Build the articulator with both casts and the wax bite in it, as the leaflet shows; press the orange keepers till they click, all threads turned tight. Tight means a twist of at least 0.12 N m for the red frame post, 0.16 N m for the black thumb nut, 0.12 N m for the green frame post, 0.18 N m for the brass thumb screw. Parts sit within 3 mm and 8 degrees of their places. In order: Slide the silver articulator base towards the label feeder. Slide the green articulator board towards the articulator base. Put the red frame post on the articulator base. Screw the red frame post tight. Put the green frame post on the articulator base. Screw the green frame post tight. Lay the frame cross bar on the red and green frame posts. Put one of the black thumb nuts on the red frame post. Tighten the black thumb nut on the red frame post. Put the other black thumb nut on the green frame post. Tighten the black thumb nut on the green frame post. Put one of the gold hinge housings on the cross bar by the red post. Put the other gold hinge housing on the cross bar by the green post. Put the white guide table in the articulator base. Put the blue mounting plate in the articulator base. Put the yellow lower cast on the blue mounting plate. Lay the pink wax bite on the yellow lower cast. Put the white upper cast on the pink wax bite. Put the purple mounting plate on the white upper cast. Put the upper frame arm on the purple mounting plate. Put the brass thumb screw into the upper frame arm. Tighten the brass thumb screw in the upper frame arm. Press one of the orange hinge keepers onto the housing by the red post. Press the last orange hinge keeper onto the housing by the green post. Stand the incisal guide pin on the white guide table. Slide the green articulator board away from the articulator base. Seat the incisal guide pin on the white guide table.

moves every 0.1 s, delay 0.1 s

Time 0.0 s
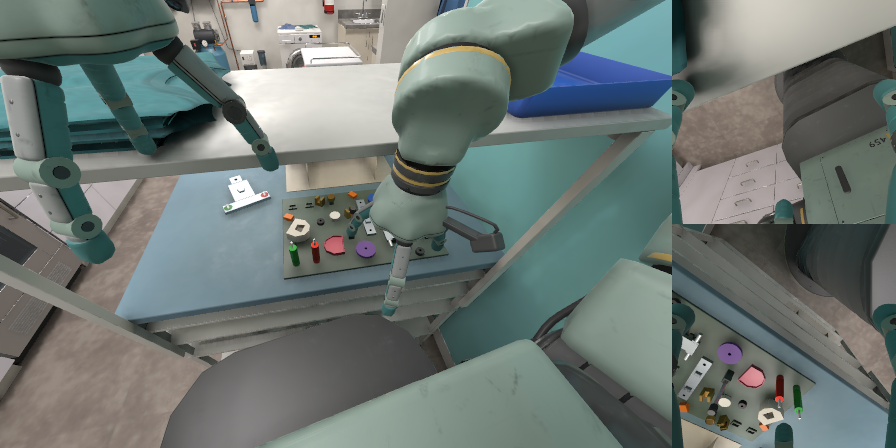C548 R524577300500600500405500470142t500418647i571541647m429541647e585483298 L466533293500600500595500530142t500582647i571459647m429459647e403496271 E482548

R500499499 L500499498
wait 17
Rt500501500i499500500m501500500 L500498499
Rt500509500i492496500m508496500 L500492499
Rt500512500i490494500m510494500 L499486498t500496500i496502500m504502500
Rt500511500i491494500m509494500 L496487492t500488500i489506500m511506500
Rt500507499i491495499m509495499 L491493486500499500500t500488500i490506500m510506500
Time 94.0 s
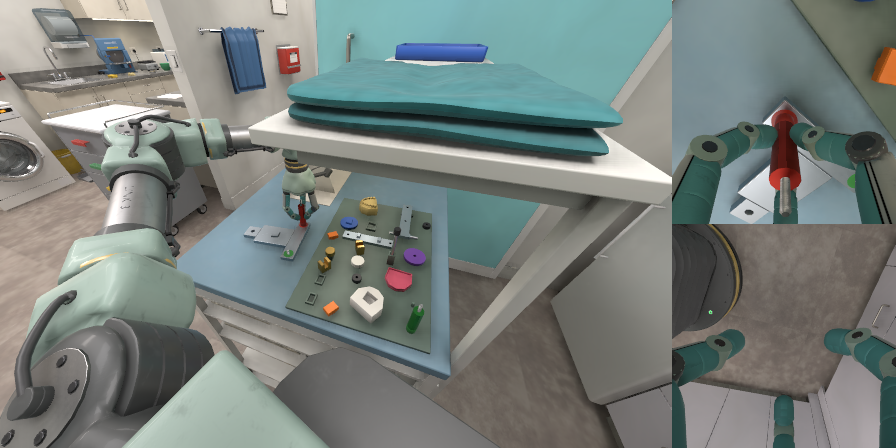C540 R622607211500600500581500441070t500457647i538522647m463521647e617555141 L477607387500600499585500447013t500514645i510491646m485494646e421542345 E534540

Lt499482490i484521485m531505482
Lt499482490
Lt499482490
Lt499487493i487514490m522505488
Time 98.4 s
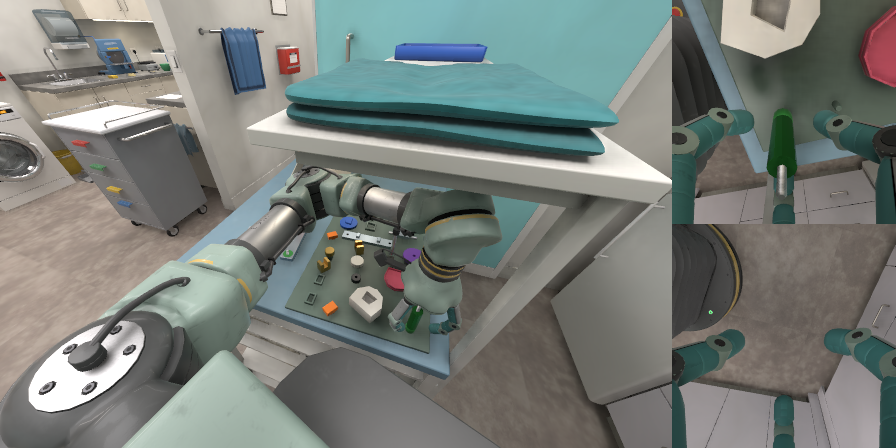C540 R622607211500600500581500441070t500457647i538522647m463521647e616555141 L540607305499600500507500600054t500535647i530482647m470482647e489566350 E534540

hold
L499500500t500499500i499501500m501501500
L499504499t500491500i492505500m508505500
L499509499t500488500i489506500m511506500
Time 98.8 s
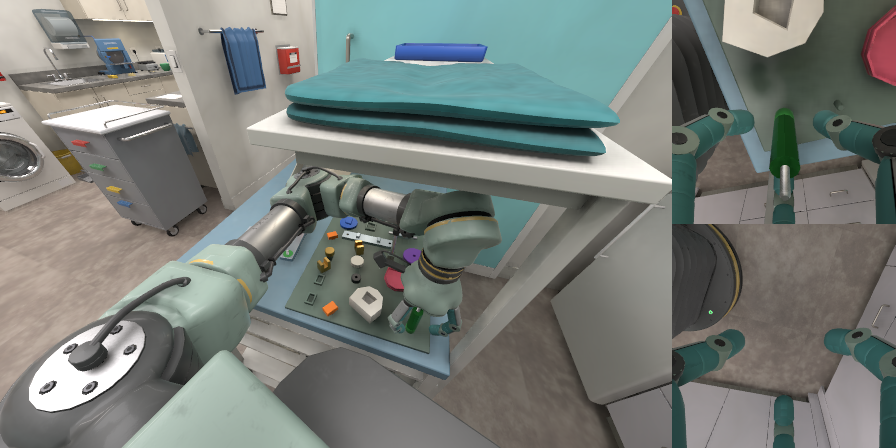C540 R622607211500600500581500441070t500457647i538522647m463521647e616555141 L540607305500600500507500600052t500534647i530483647m470483647e489566350 E534540

L498513499t500498499i498501499m502501499
L498512500t500494498i492505497m508505497
L498508500t500499500i498501500m501501500
Lt500493499i492505498m508504498
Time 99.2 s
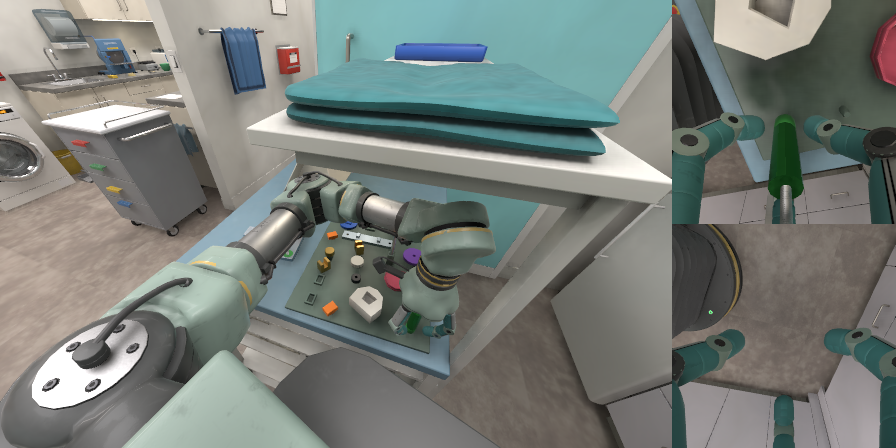C540 R622607211500600500581500441070t500457647i538522647m463521647e616555141 L540612305500600500507500600033t500525646i521488645m479488645e489569349 E534540

Lt500491497i489506495m511506495
Lt500499501i499500501m501500501
Lt500499502i501500503m499500503
L499500500t500502501i502499502m497499502
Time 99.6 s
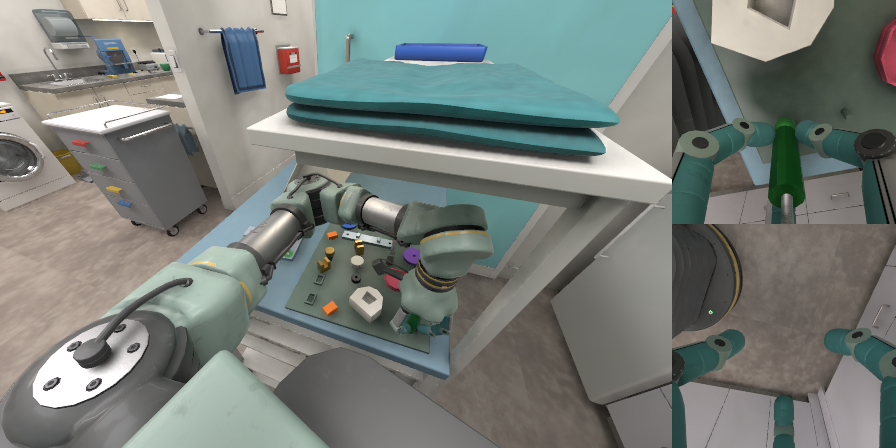C540 R622607211500600500581500441070t500457647i538522647m463521647e616555141 L540612305500600500507500600021t500520645i515491645m485491645e489569349 E534540

Lt500493497i492505496m508505496
Lt500488495i485509492m515509492
Lt500500501i501500501m501501501
Lt500500501i499501500m499500501
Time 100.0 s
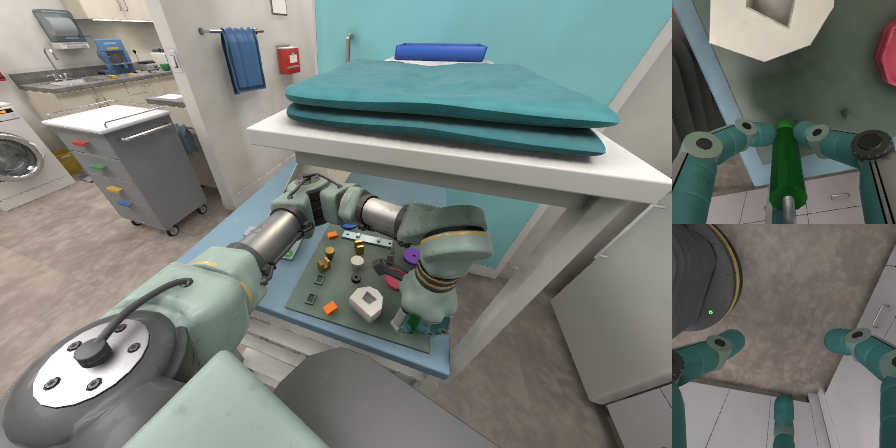C540 R622607211500600500581500441070t500457647i538522647m463521647e616555141 L540613305500600500507500600015t500517645i513492645m487493644e489570349 E534540

Lt500495497i493505496m506503497
Lt500489494i486508492m513507492
Lm512507493
Lt500490496i487508493m512507494
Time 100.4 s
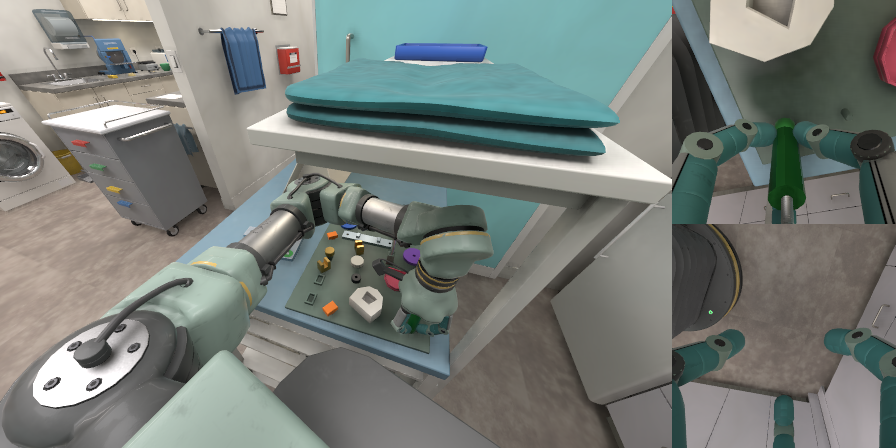C540 R622607211500600500581500441070t500457647i538522647m463521647e616555141 L540613305500600500507500600015t500517645i513492645m488493644e489570349 E534540

Li488509493
hold
hold
hold
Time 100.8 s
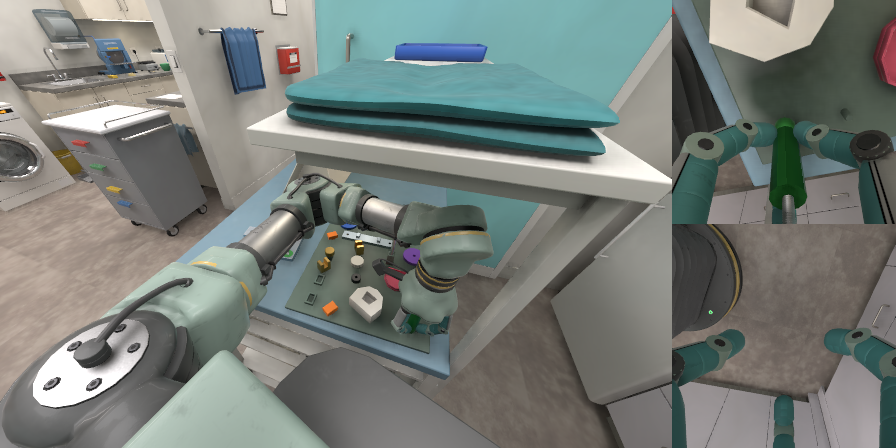C540 R622607211500600500581500441070t500457647i538522647m463521647e616555141 L540613305500600500507500600014t500517645i513492645m488493645e488570349 E534540

hold
hold
L498499500
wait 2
L498490500
L498483502500498500500
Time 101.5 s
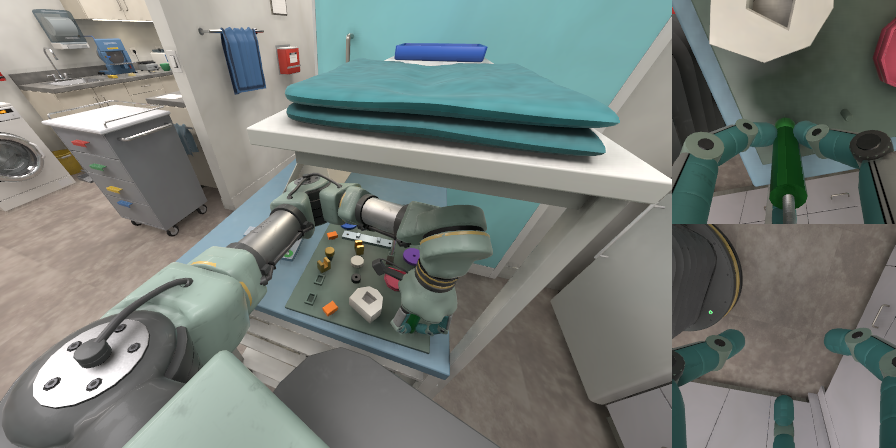C540 R622607211500600500581500441070t500457647i538522647m463521647e616555141 L540613305500600500507500600014t500517645i513492645m488493645e488570350 E534540

L497479515501489500500
L493481531501478501500
L482483547500466501500
L469484555497458500500e444491513
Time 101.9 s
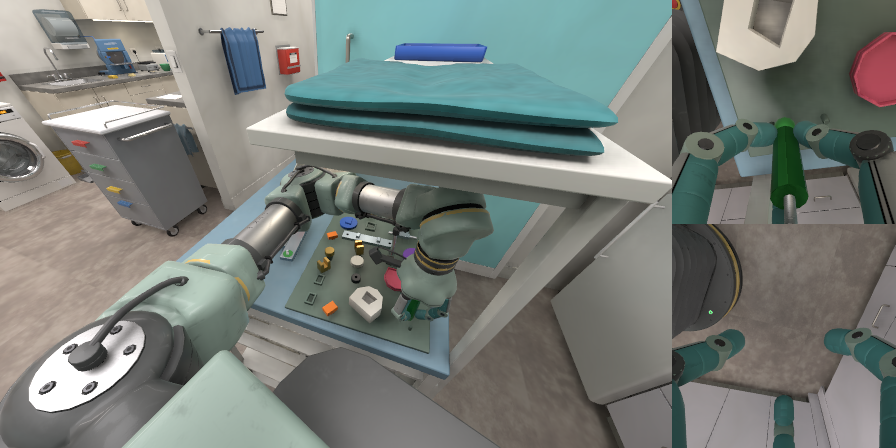C540 R622607211500600500581500441070t500457647i538522647m463521647e616555141 L539607311499600501492499600014t500517646i513492645m488493645e486566351 E534540

L457486555494454499500
L449487551491453499500t500489494i489509493
L443489545489453500500
L440491541488454501500
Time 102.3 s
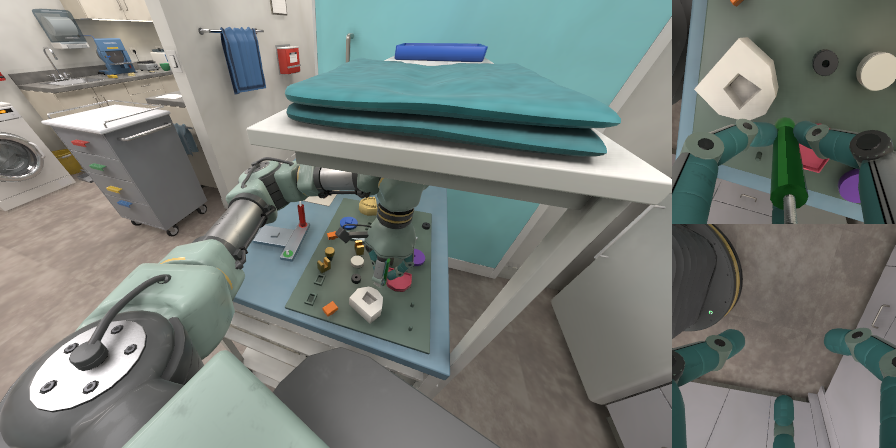C540 R622607210500600500581500441070t500457647i538522647m463521647e616555141 L525602328501600493443506582014t500517645i513493645m488493645e465565354 E534540

L437492538488454502500
L435494535488454504500
L432495533490453506500
L431497530494453507500
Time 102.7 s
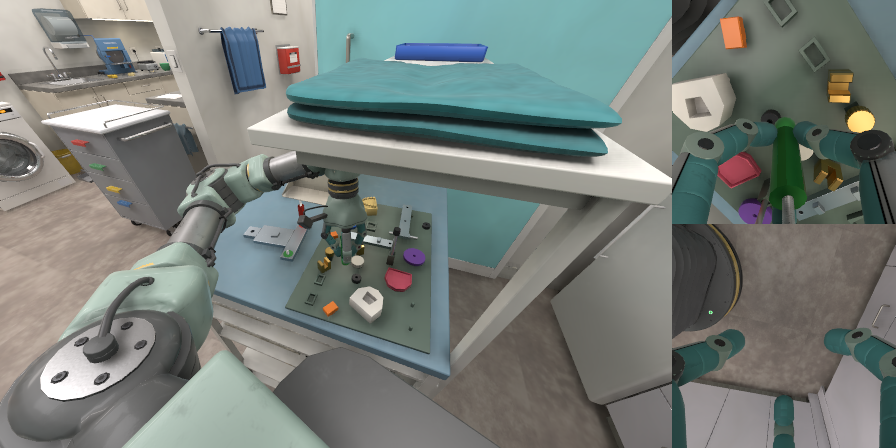C540 R622607210500600500581500441070t500457647i538522647m463521647e616555141 L505600341506598481409513539014t500517645i513493645m488493645e439568352 E534540

L431499528500454509500
L433500526505455510500
L438503522511458511500
L445506518514462510500
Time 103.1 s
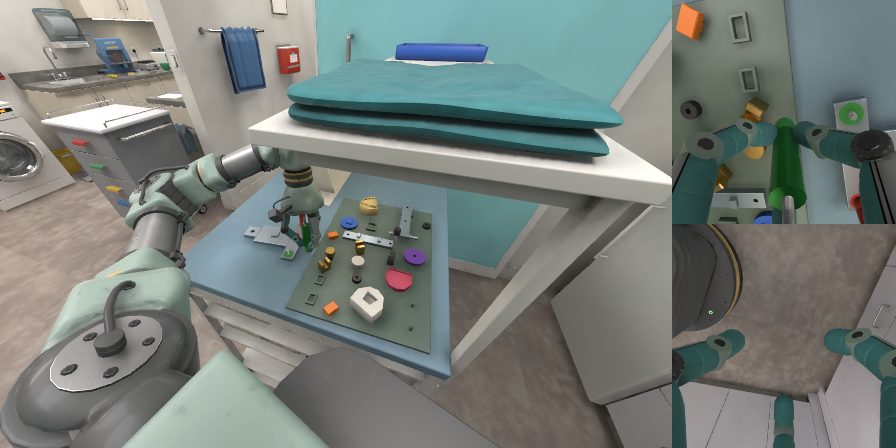C540 R622607210500600500581500441070t500457647i538522647m463521647e617555141 L483600351506598483401504487014t500517645i513493645m488493645e418567344 E534540

L461511512514472508500
L477515507510483505500
L490512503
L497507501502497501500
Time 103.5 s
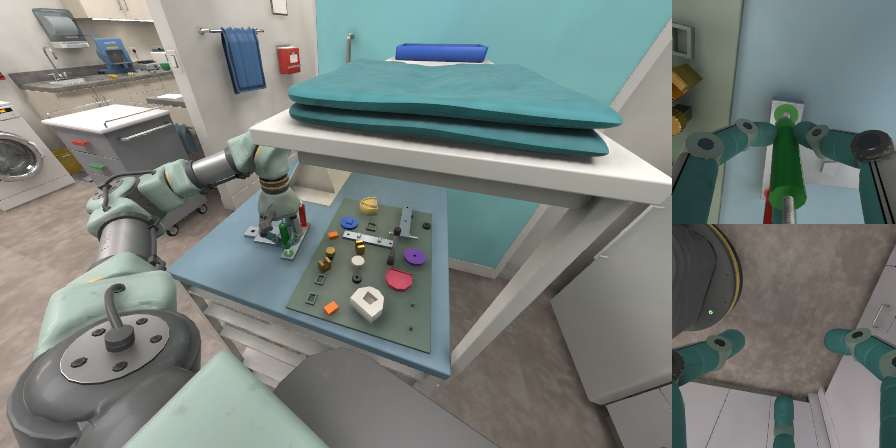C540 R623607211500600500581500441070t500457647i538522647m463521647e617555141 L470604356501600499410500457014t500517645i513493645m488493645e406565337 E534540

hold
hold
hold
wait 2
Lt500489495i489510493
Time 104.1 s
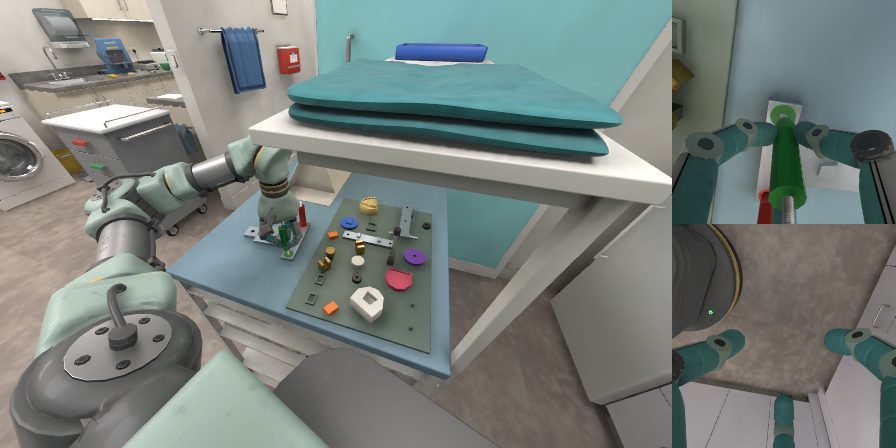C540 R622607211500600500581500441070t500457647i538522647m463521647e617555141 L470606356500600500410500455014t500517645i513493645m488493645e405566336 E534540

L500499499
hold
hold
L500500499
L500502499
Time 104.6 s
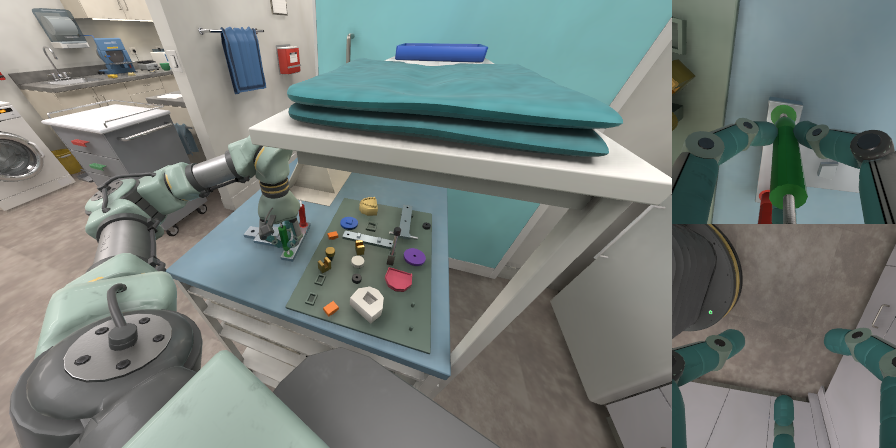C540 R622607211500600500581500441070t500457647i538522647m463521647e617555141 L470606356500600500410500455014t500517645i513493645m488493645e405566337 E534540

L500504500
L500505500
L500505500
L500505499
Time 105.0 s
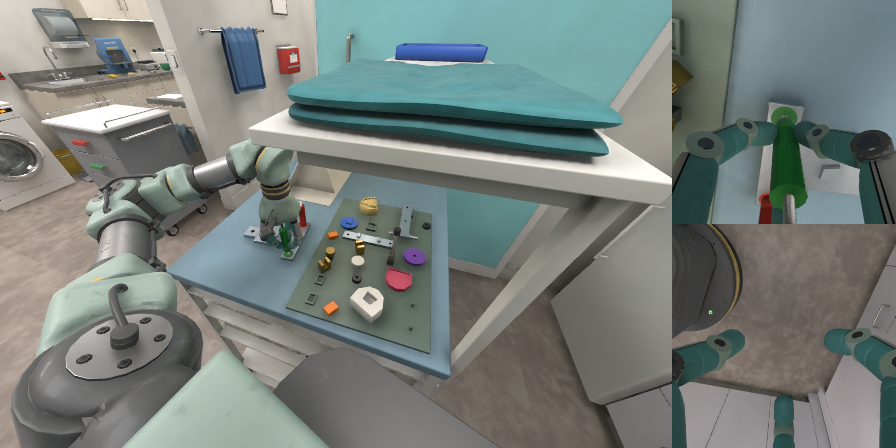C540 R622607211500600500581500441070t500457647i538522647m463521647e617555141 L470607356500600500410500456014t500517645i513493645m488493645e405566336 E534540

L500505499
L499506499
L499505500
L499504499
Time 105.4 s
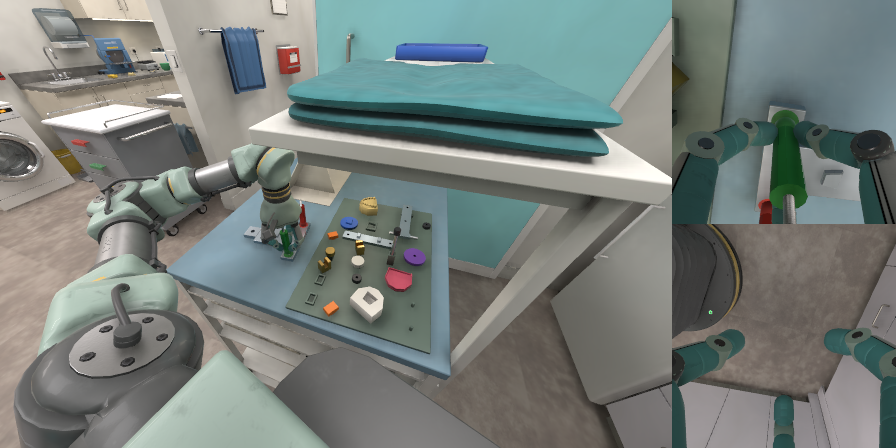C540 R622607211500600500581500441070t500457647i538522647m463521647e617555141 L470609356500600500410500456014t500517645i513493645m488493645e405567336 E534540

hold
hold
L499499499
Lm510508494
hold
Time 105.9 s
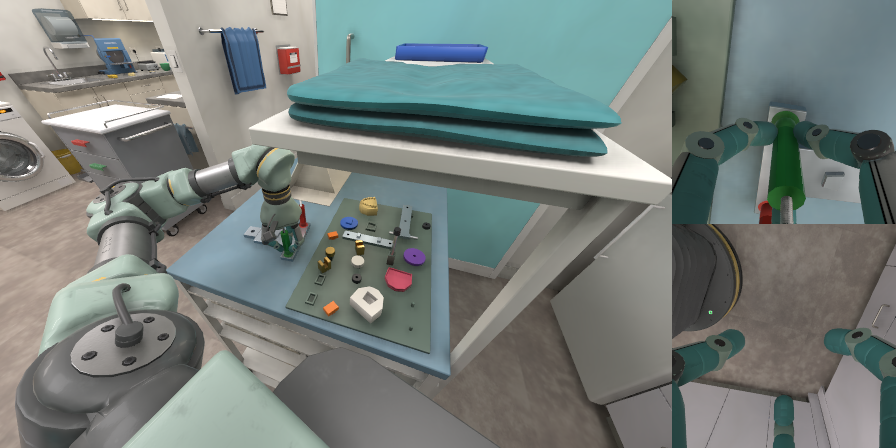C540 R622607211500600500581500441070t500457647i538522647m463521647e617555141 L470610356500600500410500455014t500517645i513493645m488493645e405567336 E534540

hold
hold
hold
L499499499500523500500
L499499499500545500500
